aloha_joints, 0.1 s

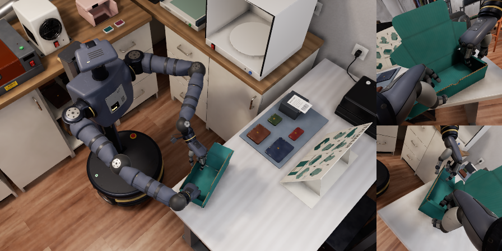R joints 82 12 -65 18 105 -91 -91, 678 -160 848, 0 5 -100, -10 99 5, 13, tips 15 26 124, 15 67 125, 6 41 69, -10 41 64, -22 40 58. L joints 92 26 -103 98 40 -53 100, 621 -11 863, 17 -34 -92, -98 -1 -18, 23, tips 15 -21 124, 15 -74 126, 7 -44 74, -9 -40 66, -21 -39 60. Torso joints 578. Base. Camera 1077 -696 2418, -34 46 -82, 82 57 -1
[1.604, 0.449, -1.797, 1.708, 0.706, -0.923, 1.742, 0.24, 0.015, -0.021, 0.124, 0.015, -0.074, 0.126, 0.007, -0.044, 0.074, -0.009, -0.040, 0.066, -0.021, -0.039, 0.060, 1.439, 0.213, -1.134, 0.315, 1.839, -1.582, -1.595, 0.14, 0.015, 0.026, 0.124, 0.015, 0.067, 0.125, 0.006, 0.041, 0.069, -0.010, 0.041, 0.064, -0.022, 0.040, 0.058, 0.578, 0.000, 0.000, 0.000]

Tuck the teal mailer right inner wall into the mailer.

[1.603, 0.446, -1.798, 1.695, 0.715, -0.915, 1.734, 0.23, 0.015, -0.021, 0.124, 0.015, -0.074, 0.126, 0.006, -0.043, 0.074, -0.010, -0.040, 0.066, -0.021, -0.039, 0.060, 1.457, 0.123, -1.147, 0.126, 1.825, -1.598, -1.686, 0.15, 0.015, 0.026, 0.124, 0.015, 0.067, 0.126, 0.005, 0.045, 0.083, -0.010, 0.041, 0.065, -0.022, 0.040, 0.058, 0.577, 0.000, 0.000, 0.000]
